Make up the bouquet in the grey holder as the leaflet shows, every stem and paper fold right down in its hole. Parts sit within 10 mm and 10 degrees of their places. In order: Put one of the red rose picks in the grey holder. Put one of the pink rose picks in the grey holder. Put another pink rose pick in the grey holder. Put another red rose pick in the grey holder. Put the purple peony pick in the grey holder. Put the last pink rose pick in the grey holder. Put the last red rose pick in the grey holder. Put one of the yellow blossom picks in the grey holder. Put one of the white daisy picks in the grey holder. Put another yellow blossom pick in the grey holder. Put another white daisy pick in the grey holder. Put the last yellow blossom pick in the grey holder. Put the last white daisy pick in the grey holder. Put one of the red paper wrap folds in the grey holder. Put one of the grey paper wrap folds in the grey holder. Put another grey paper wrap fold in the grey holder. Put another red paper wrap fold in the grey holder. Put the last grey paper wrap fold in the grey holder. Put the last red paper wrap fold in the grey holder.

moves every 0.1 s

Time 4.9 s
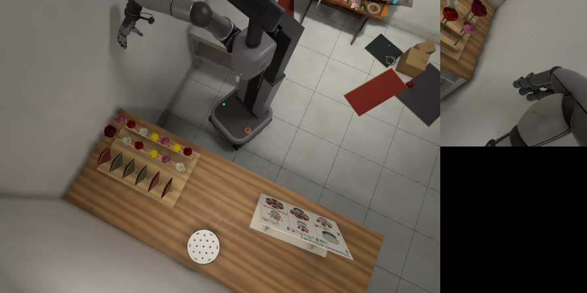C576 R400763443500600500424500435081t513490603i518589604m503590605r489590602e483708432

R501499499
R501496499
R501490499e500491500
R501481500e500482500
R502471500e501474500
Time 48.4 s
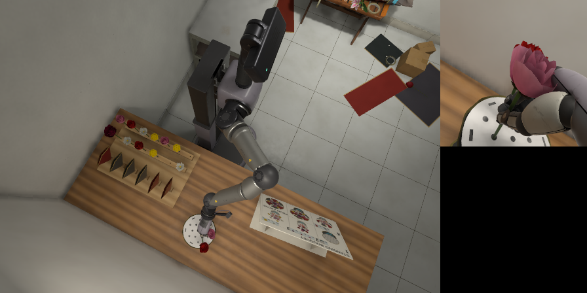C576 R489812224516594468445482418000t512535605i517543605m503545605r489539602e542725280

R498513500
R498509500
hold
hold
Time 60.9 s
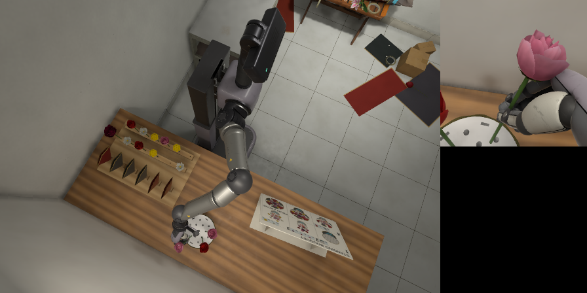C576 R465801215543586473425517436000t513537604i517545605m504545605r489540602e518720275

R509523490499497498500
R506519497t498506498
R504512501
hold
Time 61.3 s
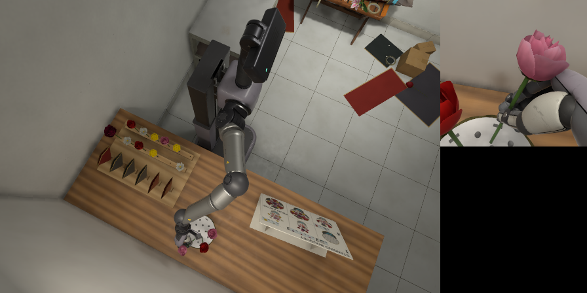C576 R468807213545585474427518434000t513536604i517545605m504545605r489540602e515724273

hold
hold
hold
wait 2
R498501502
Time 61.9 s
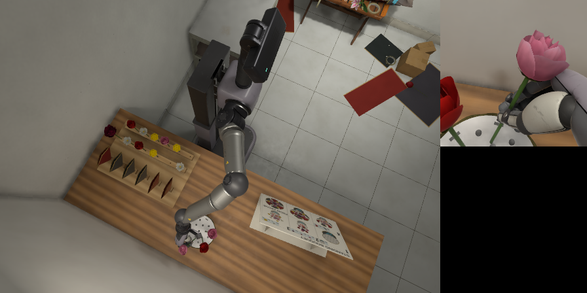C576 R468808213545585473427518434000t512536604i517545605m504545605r489540602e515724273

R497502504
R497503504
hold
R500502502
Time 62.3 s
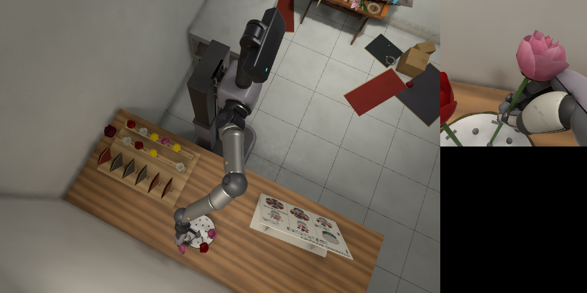C576 R467809214545585473427518434000t512536604i517545605m504545605r489540602e514724273

R501504502
R502506503
R503508503
R505511504
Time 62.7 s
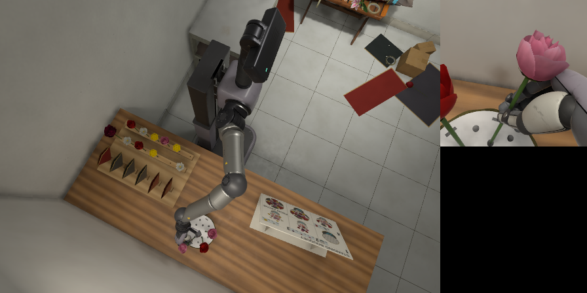C576 R467811214545585473427518434000t512536604i517545605m504545605r489540602e514725273

R507514504
R508516505
R508515505
R507512504
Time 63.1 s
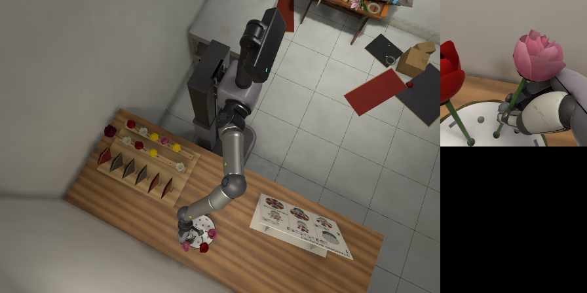C576 R470816215545585473427518434000t512536604i517545605m503545605r489540602e514726272

R506509503
hold
hold
hold
Rt500507497
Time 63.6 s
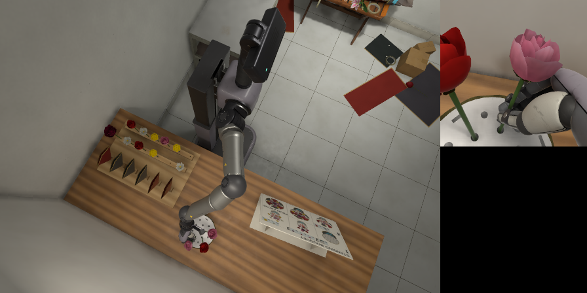C576 R471818216545585473427518434000t512536604i517544605m503545605r489540602e514727272

R501500501
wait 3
R500499501t499503499i500499500m500498499
Rt500500501i500500501m500499500
R500498502t500498500i500502500m500502500r500502500
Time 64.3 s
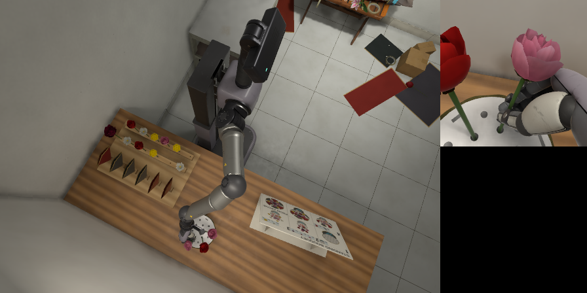C576 R470818216545585473427518434000t513536604i517545605m503545605r489540602e514727272

R499497502t500497500i500503500m500503500r500503500
R497493504t500496499i500504499m500505500r500505500
R494488505t500491500i500509500m500509500r500512500
R489480509t500489500i500510500m500510500r500516501
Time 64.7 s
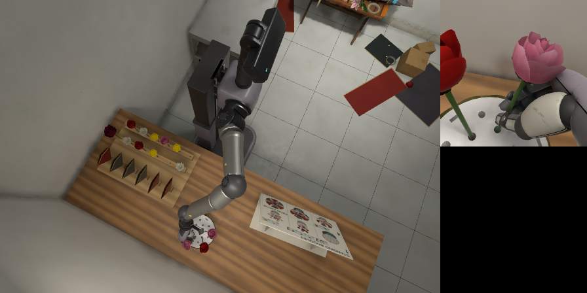C576 R470816217545585473427518434006t513532604i517549605m503550605r489545602e514726272

R484473513m500506500r500512500
R481468518i500503500
R478467523500501501500t500497500
R478473532500504501500
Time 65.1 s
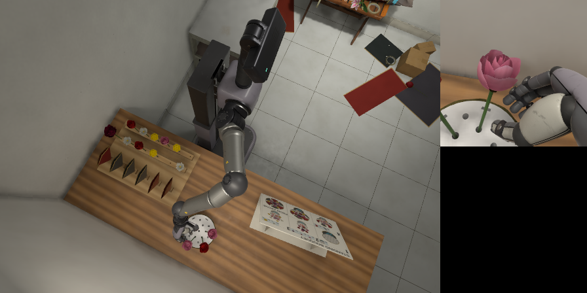C576 R464808221545585473427518434021t513523604i517557605m503556605r489557602e515723274

R478482542500506501500
R475491554499509501500
R472496562499511502500
R469499567499514503500
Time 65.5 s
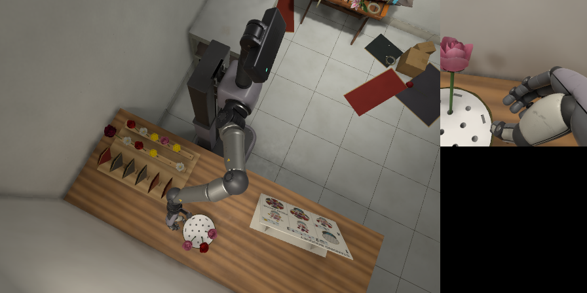C576 R456804236541586469422516440022t513522604i517556605m503556605r489557602e515721275

R467500569499517504500
R466501569498520504500
R466501569498522505500
R466502567498523506500
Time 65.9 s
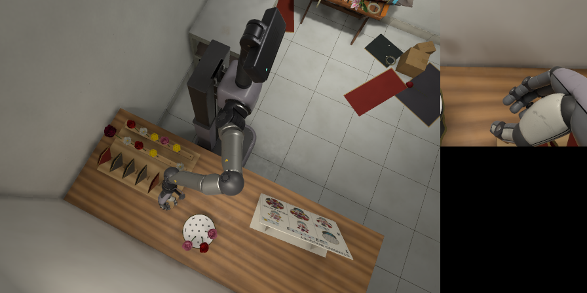C576 R445804257531586460411512457022t513522604i517556605m503556605r489557602e511723274

R467502564497524507500
R469501561497525507500
R471501559496525508500
R473500557495525508500
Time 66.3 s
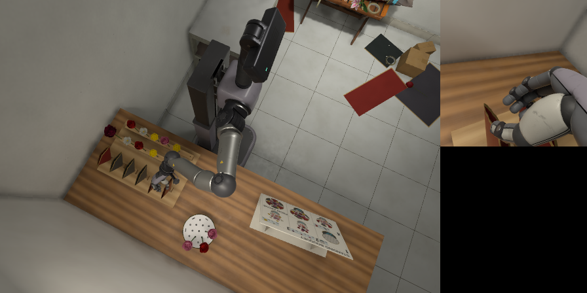C576 R433805276513586451402504481022t513522604i517556605m503556605r489557602e504727272

R474500556495525509500
R475500556494524509500
R476499556494524509500
R478499557493524509500
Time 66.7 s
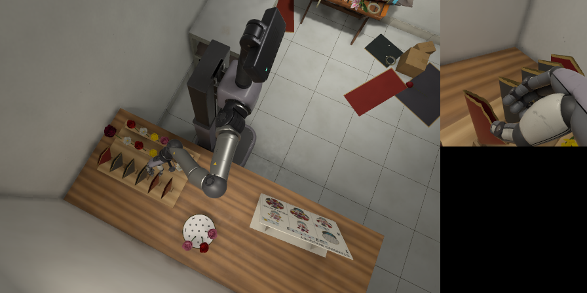C576 R424805294491583445400495508022t513522604i517556605m503556605r489557602e496734272

R479499558492524510500
R480499561491523510500
R480499563491523510500
R481500567490522509500
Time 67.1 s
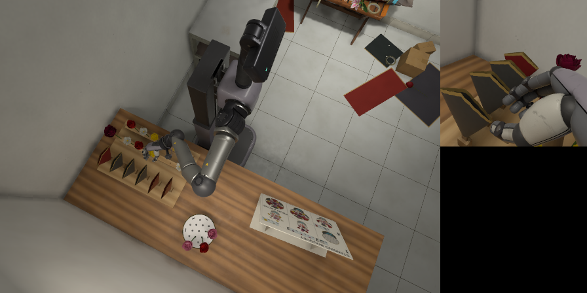C576 R416804312468576443407487534022t513522604i517556605m503556605r489557602e485743274

R481501569490522509500
R482503572490521509500
R482504573491520508500
R482508573491518507500
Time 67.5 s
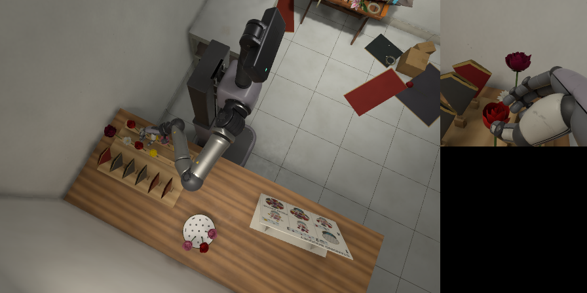C576 R409805334449566445419484556022t513522604i517556605m503556605r489557602e473758281

R482511572492517507500
R481518568492515506500
R481526561493513505500
R481536547494511504500
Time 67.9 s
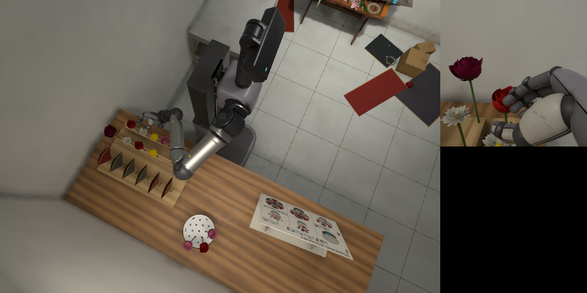C576 R402810356436558449430485570022t513522604i517556605m503556605r489557602e462771294

R482545531495510503500e492529528
R481548513496508503500e499523518
R479546498e502517510
R478537489499503501500e502510505
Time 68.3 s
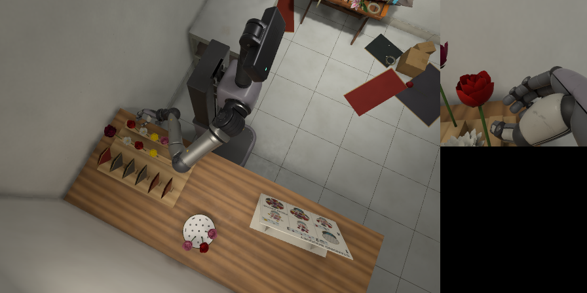C576 R395824363430553452437486576022t513522604i517556605m503556605r489557602e460779301

R478528485e502505502
R481519487
R486512489
R491507493
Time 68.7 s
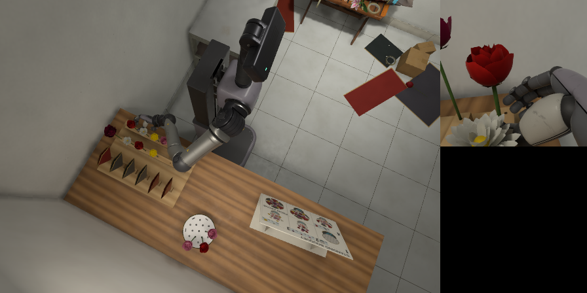C576 R389832359429553453438486577022t513522604i517556605m503556605r489557602e461781302

hold
hold
hold
hold
R502499500t500505500i500496500m500496500r500495500
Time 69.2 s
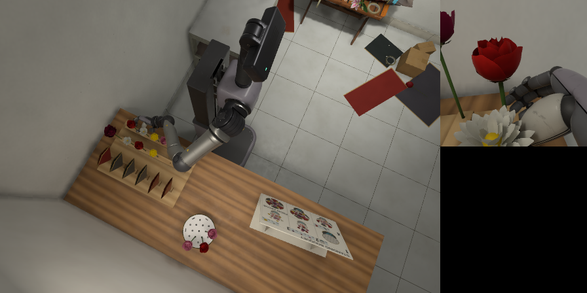C576 R387833358429553453438486577022t513522604i517556605m503556605r489557602e461781302

R503499500
Ri500496500m500495500r500495500
R503499500t500504500i500496500m500495500r500495500
Rt500504500i500496500m500495500r500495500
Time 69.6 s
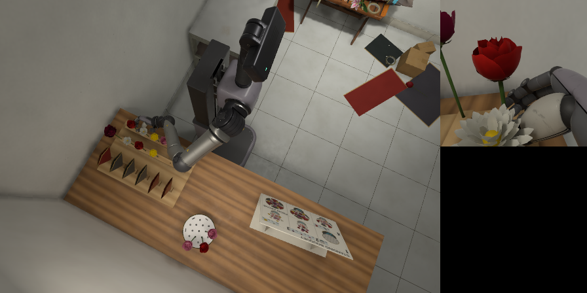C576 R388833358429553453438486577011t513527604i517551605m503550605r489551602e461781302

Rt500504500i500496500m500495500r500495500
Rt500504500i500495500m500495500r500495500
R501498501t500504500i500495500m500495500r500495500
R501495501t500504500i500495500m500495500r500495500
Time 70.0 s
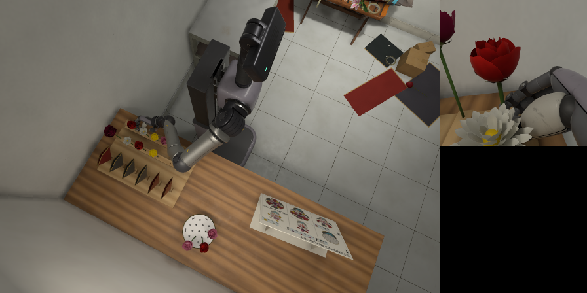C576 R388833358429553453438486577002t513531605i517546606m503545605r489545602e461781302

R501490501t499500500i500495500
R501483500t500504498i500498499m500500499r500496500
R501478500t501509497i500496498m500499499
R501475500t501511496i500498498m500500499
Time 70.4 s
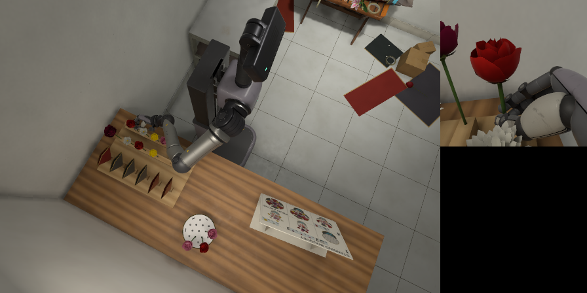C576 R388828358429553453438486577000t513532604i518545605m503544605r489540602e461779300

R501474500t501510497i500496498m500497499
R501478501
R502484500t500507498
R502490501m501496498
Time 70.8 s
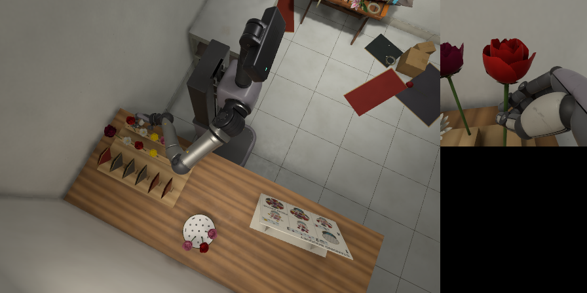C576 R388822358429553453438486577000t513534604i518545605m503545606r489540602e460775299

Rt500504499i499497499
Rm501497498
hold
R501499500m500498499
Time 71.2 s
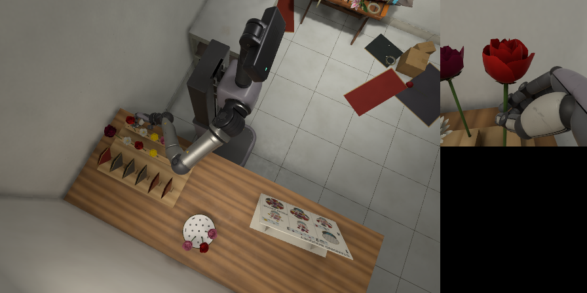C576 R388821358429553453438486577000t513533604i517545605m504544605r489540602e460775298

hold
R501497500
R500488499500499500500
R500477497500497499500e501494495
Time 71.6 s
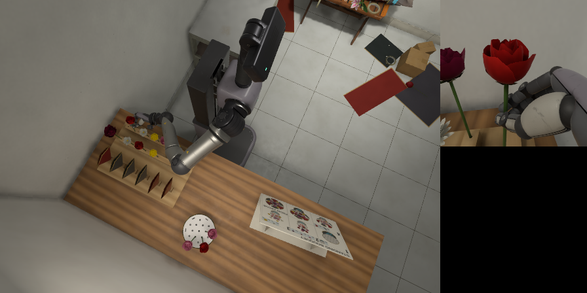C576 R388819357430553453438486577000t513533604i517545605m504544605r489540602e460774298

R501462492499495499500
R502451487499493499500
R506443477499492499500
R509441468499490498500
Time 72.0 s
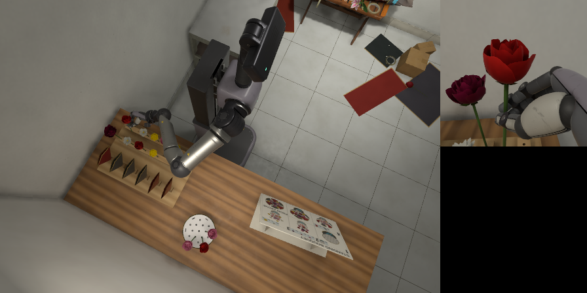C576 R388805352434553447432488572000t513533604i517545605m504544605r489540602e461769295

R514444457499488498500
R518450448499486497500t500506498
R521459441499484497500t500507498m500497499
R523467437498483497500t501508497i500496499
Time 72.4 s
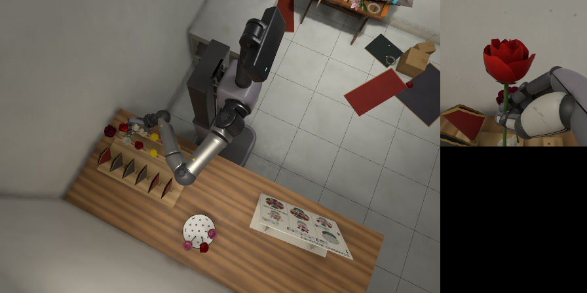C576 R394789336444555438422491562000t513533604i517545605m504544605r489540602e467758285

R525475435498481497500
R526481433498479496500m500496498r500499500
R528487432498478496500t500507498i500495498
R529492432498477496500
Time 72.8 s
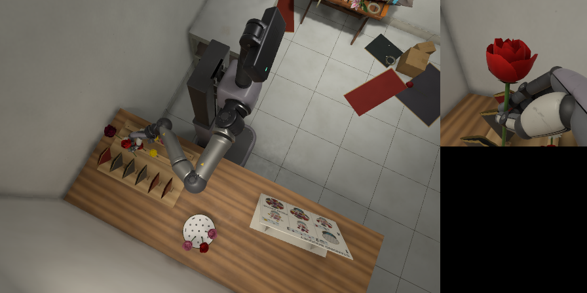C576 R402784314462555426410495543000t513533604i518544605m503544605r489539602e478750277

R531497432498475496500e533476485
R533500432499474495500
R534502434499474495500t500505498i499499499m500498499
R535504435499473496500t500506498i499498500
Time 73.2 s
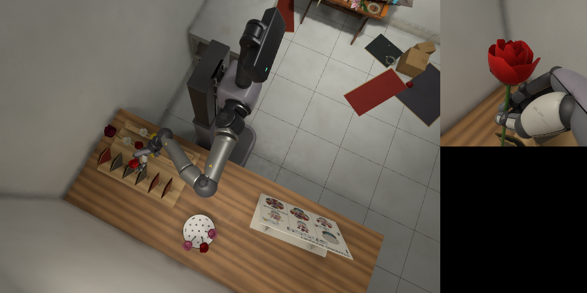C576 R413784292486556418401500517000t513533604i518544605m503544605r489539602e488742273

R537507436499474496500t500507497i499497499
R539509436499474496500t500506498
R541511437499475496500
R542512438499476496500t499504499i500497499
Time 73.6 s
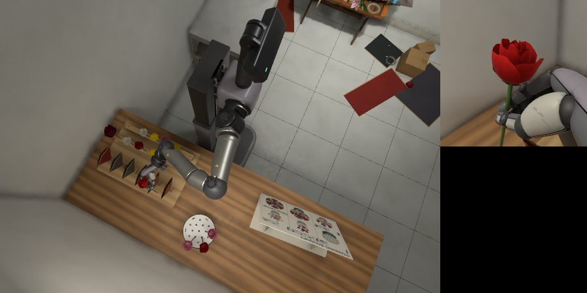C576 R426787272512555417401505489000t513534604i517544605m503544605r489539602e497737271

R543514439500477496500
R543515439500479496500
R544516439500481497500t500506498
R544517439500484497500
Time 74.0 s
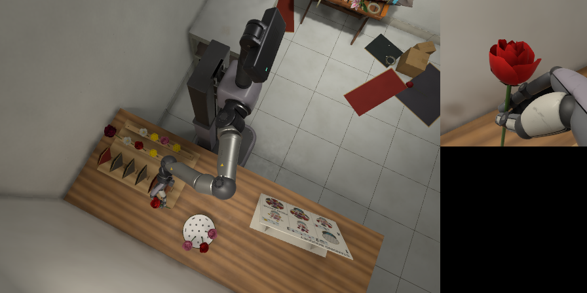C576 R440793252532554422406509467000t513533604i517544605m503544605r489539602e505732271

R543517441500486498500
R542516443500489498500
R539515447500491498500
R535514453500493498500t500505499
